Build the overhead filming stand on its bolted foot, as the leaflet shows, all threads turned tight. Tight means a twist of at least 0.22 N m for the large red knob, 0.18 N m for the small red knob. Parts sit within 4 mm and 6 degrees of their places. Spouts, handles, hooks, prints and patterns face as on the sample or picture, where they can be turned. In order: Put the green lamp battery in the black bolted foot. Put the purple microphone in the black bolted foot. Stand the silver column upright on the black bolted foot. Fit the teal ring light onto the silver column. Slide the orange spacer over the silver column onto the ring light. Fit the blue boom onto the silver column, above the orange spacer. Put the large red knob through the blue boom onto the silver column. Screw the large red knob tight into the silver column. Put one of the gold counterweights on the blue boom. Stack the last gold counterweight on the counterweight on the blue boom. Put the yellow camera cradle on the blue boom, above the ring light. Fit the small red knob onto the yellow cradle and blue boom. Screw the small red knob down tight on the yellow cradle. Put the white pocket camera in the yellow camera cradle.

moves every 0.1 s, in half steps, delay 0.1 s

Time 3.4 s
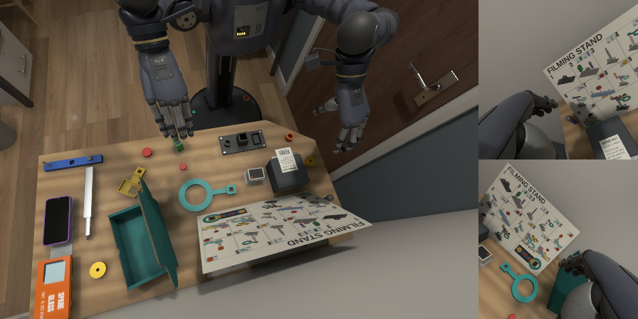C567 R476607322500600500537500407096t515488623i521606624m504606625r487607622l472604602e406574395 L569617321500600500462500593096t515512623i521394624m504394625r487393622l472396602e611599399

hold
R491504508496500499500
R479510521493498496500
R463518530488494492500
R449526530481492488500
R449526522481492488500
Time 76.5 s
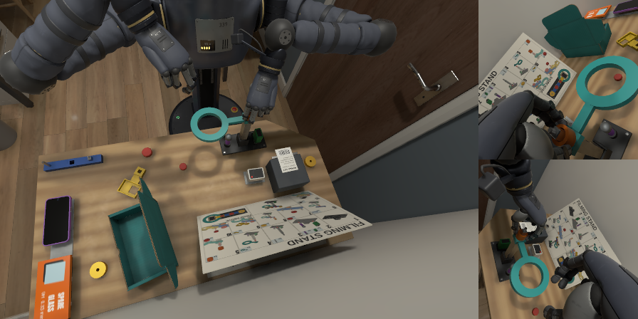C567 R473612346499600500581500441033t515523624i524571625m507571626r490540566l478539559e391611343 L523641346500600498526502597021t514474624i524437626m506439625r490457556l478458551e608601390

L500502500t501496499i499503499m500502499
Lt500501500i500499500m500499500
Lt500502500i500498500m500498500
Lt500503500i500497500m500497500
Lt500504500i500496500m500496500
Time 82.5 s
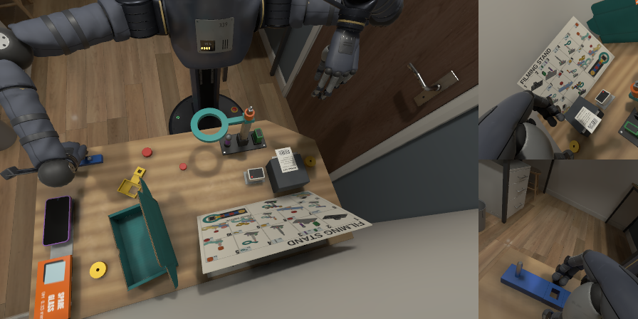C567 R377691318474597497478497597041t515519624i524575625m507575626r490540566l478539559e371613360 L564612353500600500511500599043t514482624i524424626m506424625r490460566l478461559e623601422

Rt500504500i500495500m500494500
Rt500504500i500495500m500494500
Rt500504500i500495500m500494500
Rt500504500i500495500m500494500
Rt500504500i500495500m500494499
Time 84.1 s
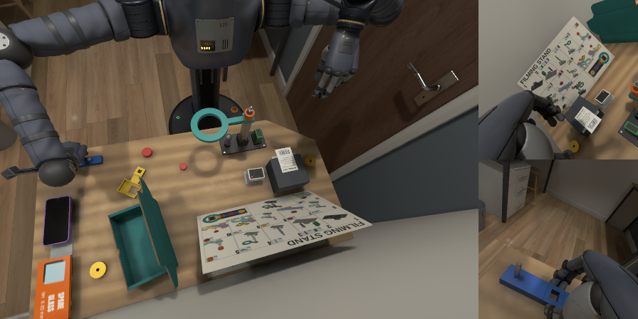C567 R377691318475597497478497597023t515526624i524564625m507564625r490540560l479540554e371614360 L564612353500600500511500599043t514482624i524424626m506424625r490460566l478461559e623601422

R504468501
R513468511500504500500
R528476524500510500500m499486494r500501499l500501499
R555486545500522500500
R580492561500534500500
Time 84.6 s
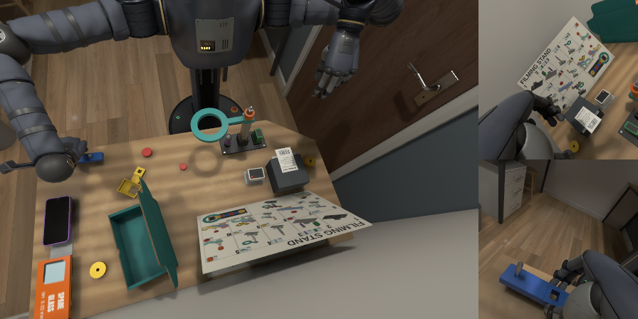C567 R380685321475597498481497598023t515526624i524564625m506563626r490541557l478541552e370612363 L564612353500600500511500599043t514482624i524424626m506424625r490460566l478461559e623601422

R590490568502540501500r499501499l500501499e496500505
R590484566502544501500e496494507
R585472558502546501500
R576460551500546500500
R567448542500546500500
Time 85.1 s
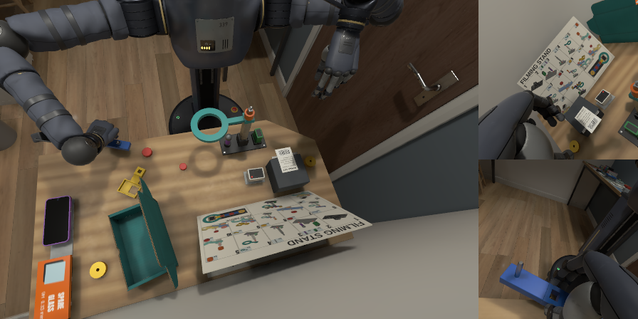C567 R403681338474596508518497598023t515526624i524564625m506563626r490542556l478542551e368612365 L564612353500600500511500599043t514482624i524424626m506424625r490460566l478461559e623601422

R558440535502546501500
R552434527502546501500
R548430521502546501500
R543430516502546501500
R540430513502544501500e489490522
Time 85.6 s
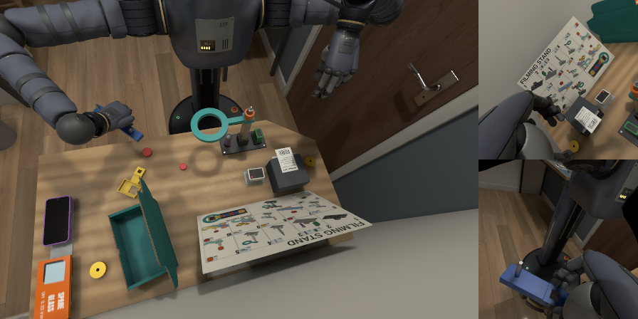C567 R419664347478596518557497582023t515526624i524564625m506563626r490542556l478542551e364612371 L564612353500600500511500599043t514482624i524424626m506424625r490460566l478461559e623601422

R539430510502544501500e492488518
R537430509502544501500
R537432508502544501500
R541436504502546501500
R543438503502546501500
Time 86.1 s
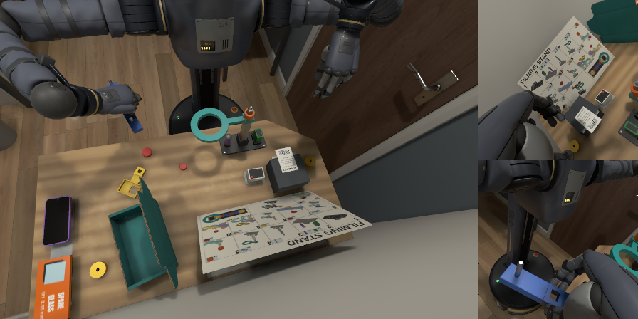C567 R430645350487596527585497552023t515526624i524564625m506563626r490542556l478542551e362610376 L564612353500600500511500599043t514482624i524424626m506424625r490460566l478461559e623601422

R545438504502544501500
R547442502502544501500t501526491r500501500
R552446502502544501500
R556452501500544500500
R559458500500544500500e504476501
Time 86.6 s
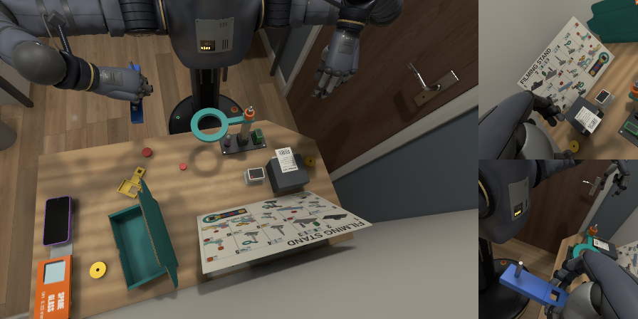C567 R443629351498595531599498513023t515526624i524564625m506564626r490543556l478542551e362607377 L564612353500600500511500599043t514482624i524424626m506424625r490460566l478461559e623601422

R563464501500544500500e506470500
R565468499500546500500e509466499
R570474499501546498500
R572478497501544498500
R572484497500544500500
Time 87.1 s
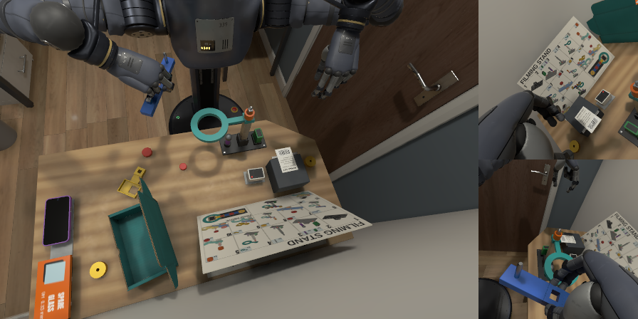C567 R461619350511595529596498471023t515526624i524564625m506564626r490543556l478542551e365599376 L564612353500600500511500599043t514482624i524424626m506424625r490460566l478461559e623601422

R574488498500544500500e531450482
R576492499498544499500e540444481
R574494498497542501500
R573496496497542501500e557430480
R573500496500540500500e567430481
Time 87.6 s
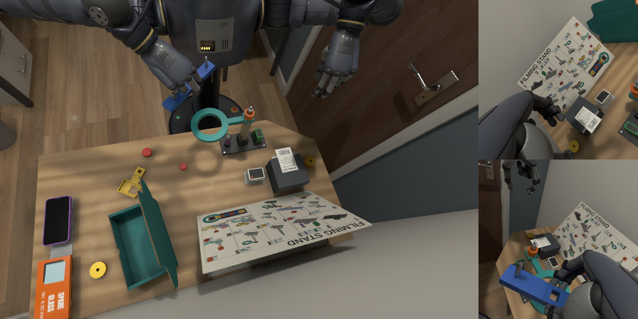C567 R481616349521595521576498436023t515526624i524564625m506564626r490543556l478542551e374583371 L564612353501600500511500599043t514482624i524424626m506424625r490460566l478461559e623601422

R575504496500538500500e578426485
R576506497497540501500e591430483
R585506497497540501500e609426488
R591512497497540501500e625422502
R594518496497538501500e636430509
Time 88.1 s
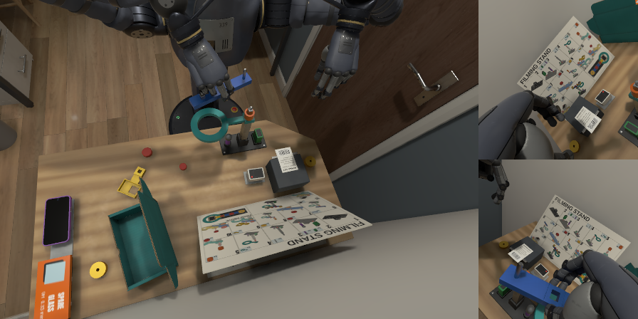C567 R503618348525596512548498412023t514526624i524564625m506564626r490543556l478542551e398563367 L564612353501600500511500599043t514482624i524424626m506424625r490460566l478461559e623601422

R587524496500534500500e631450510
R560528496500522500500
R528528498498510499500
R505526497
R498524499
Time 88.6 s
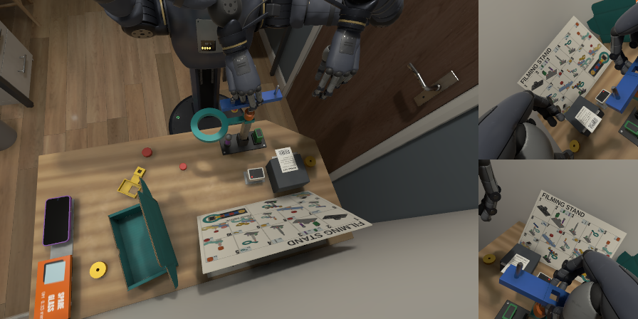C567 R522624347526596504526497403023t514526624i524564625m506564626r490543556l478542551e426552368 L565612353500600500511500599043t514482624i524424626m506424625r490460566l478461559e623601422

R499516502
hold
hold
hold
hold
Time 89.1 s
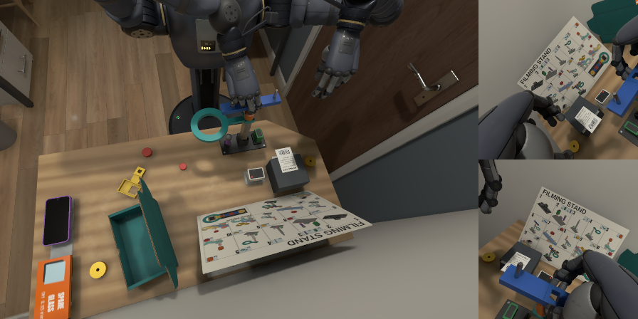C567 R522628347527596504525497403023t514526624i524564625m506564626r490543556l478542551e428552367 L565612353500600500511500599043t514482624i524424626m506424625r490460566l478461559e623601422

hold
R501500498
R499502497499502502500
R499502497499504504500
R501502498499506504500
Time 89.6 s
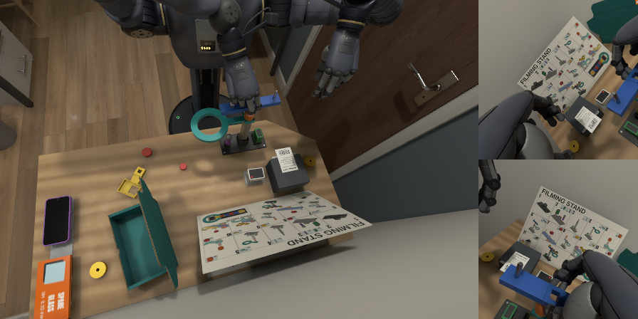C567 R522628346526597503524497403023t514526624i524564625m506564626r490543556l478542551e428552367 L564612353500600500511500599043t514482624i524424626m506424625r490460566l478461559e623601422

R501504498
R500508500
R498510499
R498510499
R500510500
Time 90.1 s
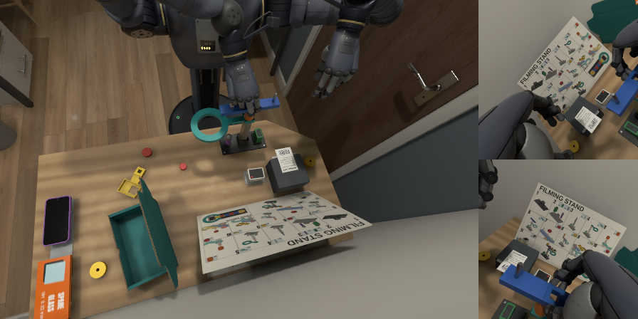C567 R522630346525597502522497403023t514526624i524564625m506564626r490543556l478542551e430552367 L564612353500600500511500599043t514482624i524424626m506424625r490460566l478461559e623601422

R502510501
R500510500
R499508502
R499508502e507496504
R500510500
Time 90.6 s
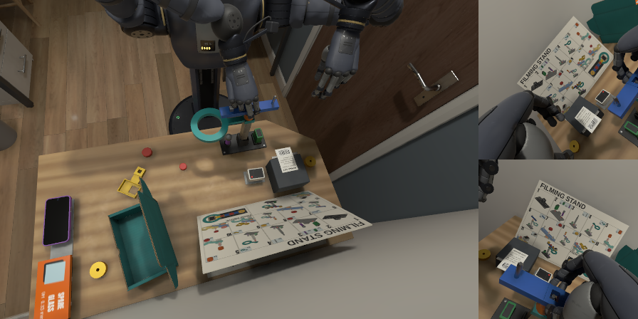C567 R522633346525597502522497403023t514526624i524564625m506564626r490543556l478542551e431552366 L564612353500600500511500599043t514482624i524424626m506424625r490460566l478461559e623601422

R500510500
R500510500e502510488
R498510499e500514481
R498510499e498514479
R500506500e500510485
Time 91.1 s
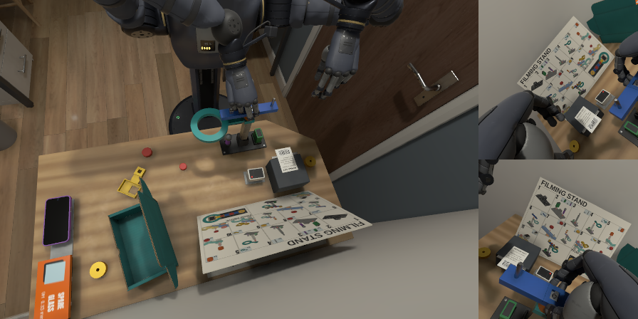C567 R522636346525597502522497403023t515526624i524564625m506564626r490543556l478542551e432553365 L565612353500600500511500599043t514482624i524424626m506424625r490460566l478461559e623601422

Re500506494
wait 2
Rt501520495i498490497m500489496
R498500499t500507499i499497499m500496499
Rt500499500i500501500m500501500
Rt500498500i501502500m500502500
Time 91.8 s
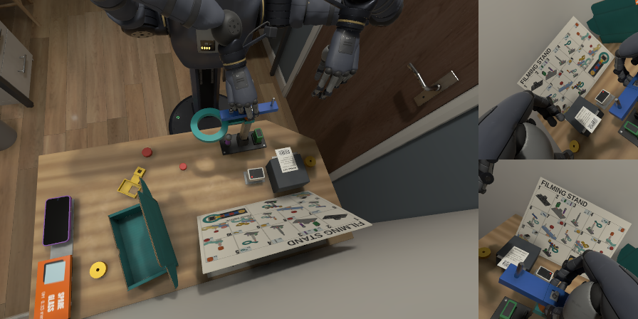C567 R522636346525597502523496403025t514524625i523564625m506564626r490543556l478542551e432555363 L564612354500600500511500599043t514482624i524424626m506424625r490460566l478461559e623601422

Rt500498500i500503500m500503500
Rt500497500i500504500m500504500
Rt500493499i500508500m500509499r500500503l501498503
Rt500495500i500507500r500499504l501497504
Rt500499500r500498507l500499504
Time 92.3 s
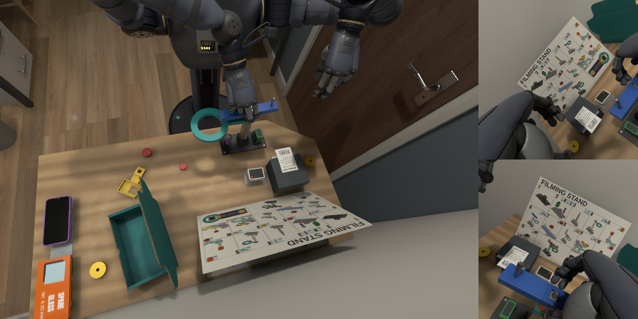C567 R522636346525597502522497403038t514518624i524571625m506572626r490542558l478541552e432555363 L564612353500600500511500599043t514482624i524424626m506424625r490460566l478461559e623601422

Rl500499502
R499490502t501495500i500507500m500507500r500499505l500500502 L506500506
R499468502t501489500i500512500m500511500r500500502 L523500520500498500500
R496448501502504501500r500500502l501500502 L538500533
R487440500503508503500 L548498542
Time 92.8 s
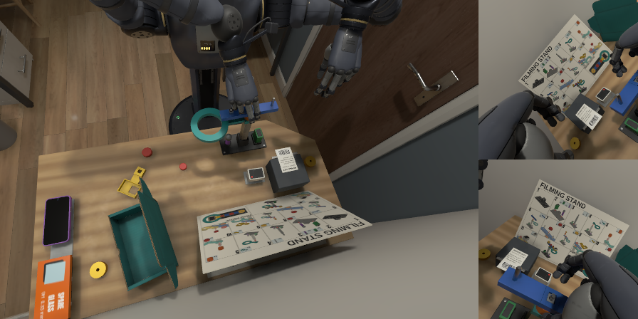C567 R522632346525597502522497403057t515511625i524583626m506583625r490540565l478540557e431554363 L568612356500600500511500599043t514482624i524424626m506424625r490460566l478461559e624602425

R470446497505512506500t500498500l500500502 L549498543
R444460491506516508500l500500502e455492522 L544500539
R422474488510520509500e443498522 L537500530
R406484487512524510500e434514504 L528500525
R398492485513528512500e430528490 L520500517
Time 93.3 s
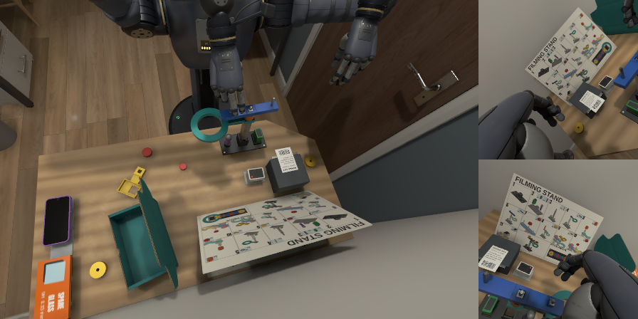C567 R508621344519598505507504400063t515507625i523586625m506586625r490540566l478540559e419553368 L580612366500600499511501599043t514482624i524424626m506424625r490460566l478461559e626609439

R397498482515530513500
R398506478515530511500e435532494
R399514475513532511500e435542488
R403530474512534508500e444542491
R410546472510534507500e453536496
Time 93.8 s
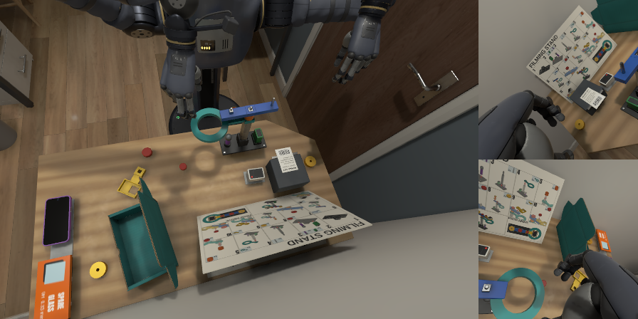C567 R479622339513598514478516404063t515507625i523586625m506586625r490540566l478540559e400562366 L581612368500600500511500599043t514482624i524424626m506424625r490460566l478461559e627610442

R417558472508534509500
R421564477504534508500e459546485
R423568484500536506500e459550485
R422568488498536508500
R425568493497536510500
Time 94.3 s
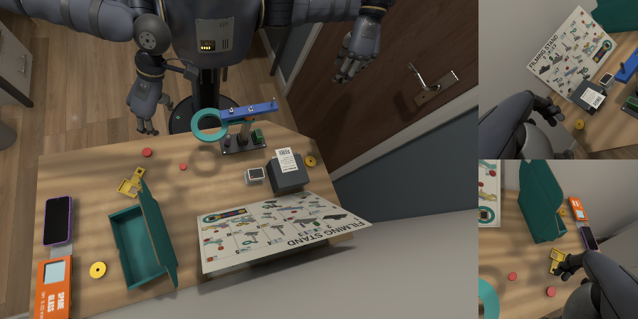C567 R457639333512598514447519417063t515507625i523586625m506586625r490540566l478540559e387574364 L581612368500600500511500599043t514482624i524424626m506424625r490460566l478461559e627610442

R430570497494534511500
R434576496492534512500e478548485
R440582496492532512500e486550477
R453588496492526512500e501542469
R471592499493518510500e511548459 L500498500
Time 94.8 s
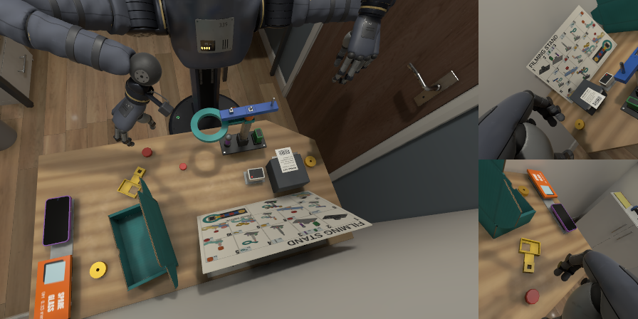C567 R439660331506600506423508437063t515507625i523586625m506586625r490540566l478540559e381586361 L581612368500600500511500599043t514482624i524424626m506424625r490460566l478461559e627610442

R487588502491512508500e516556455
R496576501494508506500e515556459
R497562501496504505500e517544467
R499548502e511532478
R500532500e504526489
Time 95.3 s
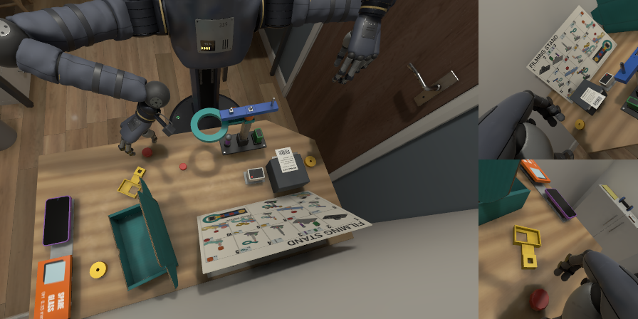C567 R435681332499600500417500444063t515507625i523586625m506586625r490540566l478540559e384599351 L581612368500600500511500599043t514482624i524424626m506424625r490460566l478461559e627610442

hold
R500502500
hold
hold
R503516499t500505500i500495500m500495500e500520494
R505532497499500497500e499536491
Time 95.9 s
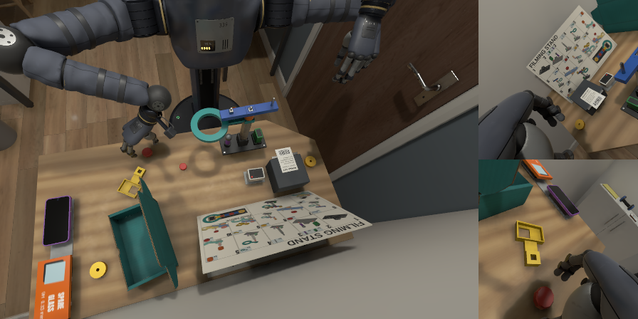C567 R436684331499600500417500444063t515507625i523586625m506586625r490540566l478540559e385602349 L581612368500600500511500599043t514482624i524424626m506424625r490460566l478461559e627610441

R503536499i500495500m500495500e500532492
R501528498t500504500i500495500m500495500
R500516500t500504500i500495500m500495500
Rt500504500i500495500m500495500
Rt500504500i500495500m500495500
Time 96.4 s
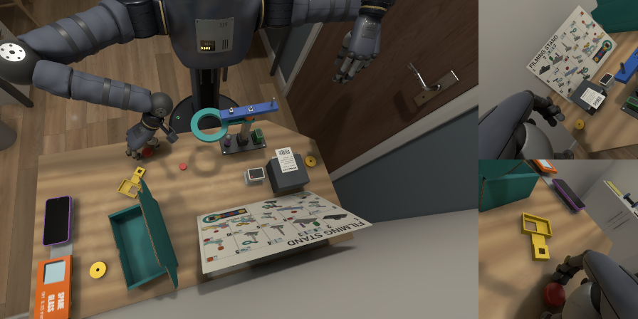C567 R436691331500600500417500444047t515515625i523577625m506577625r490540566l478540559e385609347 L581612368500600500511500599043t514482624i524424626m506424625r490460566l478461559e627610441

Rt500504500i500495500m500495500
Rt500504500i500495500m500495500
Rt499504500i500495500m500495500
Rt499505500i500495500m500495500
Rt500505500i500495500m500495500
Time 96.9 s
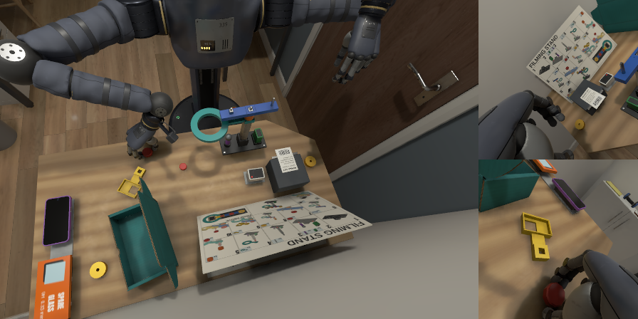C567 R436691331501600500417500444033t515520625i523569625m506569625r490540566l478540559e385609347 L581612368500600500511500599043t514482624i524424626m506424625r490460566l478461559e627610441

Rt500505500i500495500m500495500
Rt500504499i500498499m500498499
Rt501511498i499496499m500496498r500500498l501500499
Rt502518496i499493498m500494497r500500497l501500497
Rt502518495i499492498m500492497
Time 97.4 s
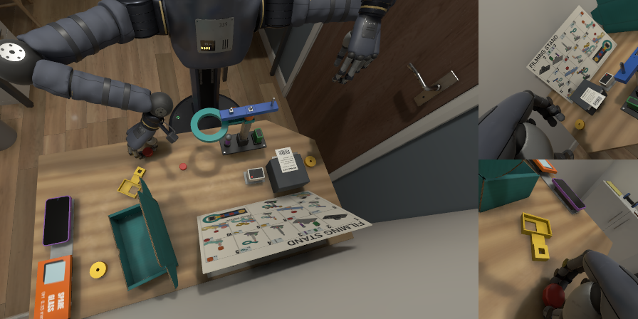C567 R436691331501600500417500444029t515523625i524567626m506566625r490540565l479540559e385609347 L581612368500600500511500599043t514482624i524424626m506424625r490460566l478461559e627610441

Rt501519495i499490497m500491497r500500497l501500498
Rr500500497l501500498
Rt501515497i499491498l500500498
R500496500t501512498i499493499m499493498r500500497l500500498
R500482500t501513497i499493498l500500498
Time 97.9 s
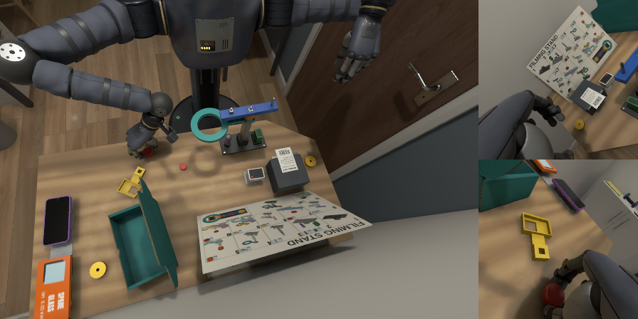C567 R436691331501600500417500444028t515523624i524566626m507566625r490540561l479540555e385609347 L581612368500600500511500599043t514482624i524424626m506424625r490460566l478461559e627610441

R503466499500498500500r500501497l500501498
R516446497502496501500m500494498l500501498
R529428494502492501500
R543418490504480501500r500501499l500501499e519450500
R552414489504470501500e523444501
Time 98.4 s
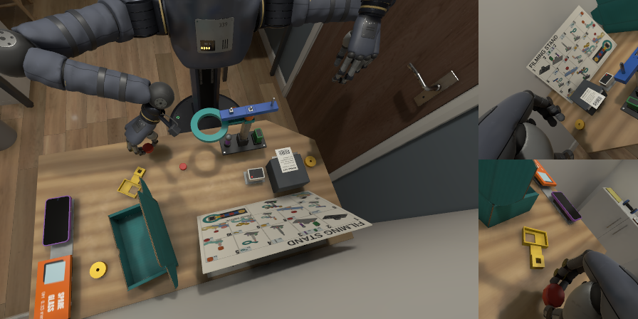C567 R440677330500600501420501440028t515523624i524566625m506566625r490541557l478541552e385604348 L581612368500600500511500599043t514482624i524424626m506424625r490460566l478461559e627610441

R554412488501466503500
R556414488501464503500r499501499
R559414491501464503500
R561416494499464502500
R561416498496464501500e529452509
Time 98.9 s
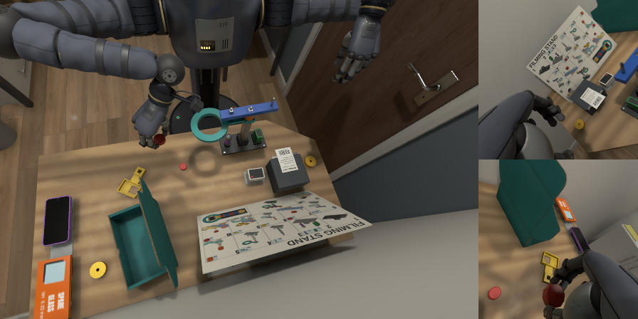C567 R456653327497600502444500417028t515523624i524566625m506566625r490542556l478542551e392590349 L581612368500600500511500599043t514482624i524424626m506424625r490460566l478461559e627610442

R563418505496466501500r500501499e529452509
R565420512496466499500e531458510
R569424520497466497500e531462508
R571430528495464496500e533464508
R573438535497464497500e536466507
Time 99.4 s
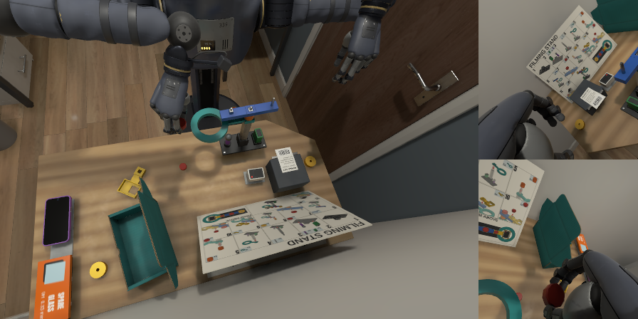C567 R474631330498600497474497404028t515523624i524566625m506566625r490543556l478542551e400578351 L581612368500600500511500599043t514482624i524424626m506424625r490460566l478461559e627610441

R575448542499464496500e539470504
R578456545501464496500e542474501
R580468544501464496500t501514497e547480496
R584482539503464497500t501516496i499492498m500493497e553486491
R588494532504464499500t501518496i499491498m500492497
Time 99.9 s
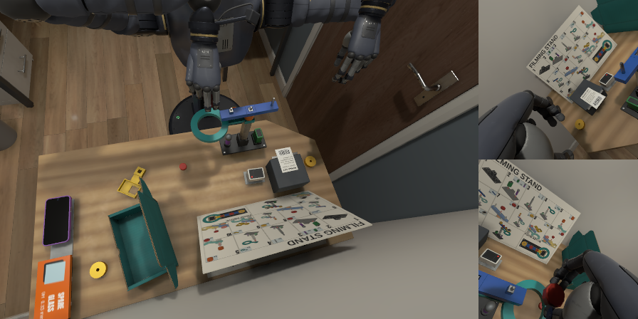C567 R496620342501600497508497400028t515523624i524566625m506566625r490543556l478542551e412570351 L581612368500600500511500599043t514482624i524424626m506424625r490460566l478461559e627610441

R591506522504466499500t501516496i499492498m500493497
R593518512504468499500t501518496i498491498m500492497
R586526506504472499500t501519495
R558526501503482499500
R529524501501492498500i499490497
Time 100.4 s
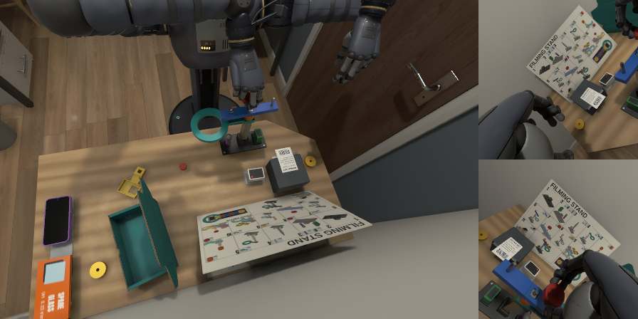C567 R520623346501600501537501407027t515524624i524566626m506566625r490543556l478542551e431571346 L582612368500600500510500599043t514482624i524424626m506424625r490460566l478461559e627610441

R508522500t501516496i499491497m500493497e509504497
R500520500500498500500t500513497i499493498m500494498l500500499e503502499
hold
R500504500
hold
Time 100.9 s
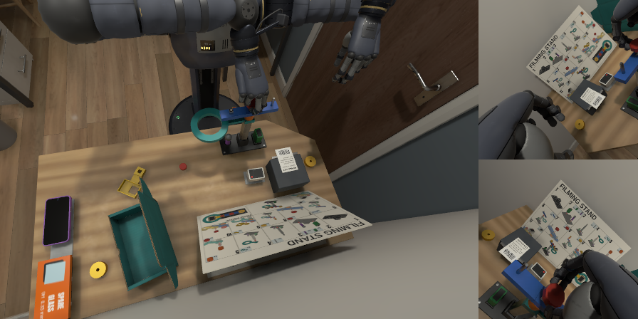C567 R522628346501600502539501408028t515523624i524566625m507566625r490543556l478542550e434573345 L581612368500600500511500599043t514482624i524424626m506424625r490460566l478461559e627610442

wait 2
R498504499499502497500
R500508500
R500508500499500497500
R500508500
R498508499
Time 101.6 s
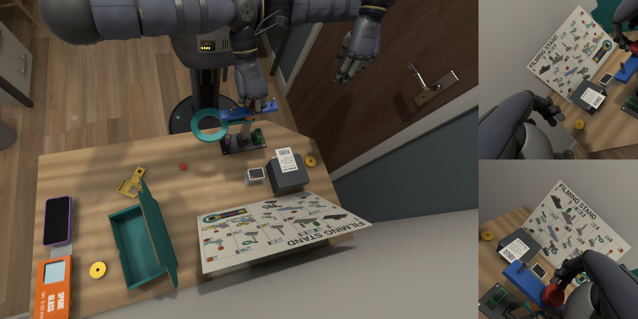C567 R522629346503600501539499408028t515523624i524566625m507566625r490543555l478542550e434573344 L581612368500600500511500599043t514482624i524424626m506424625r490460566l478461559e627610441

R500508500
R500508500
R500508500
hold
Rt502515497i499492498m500493498
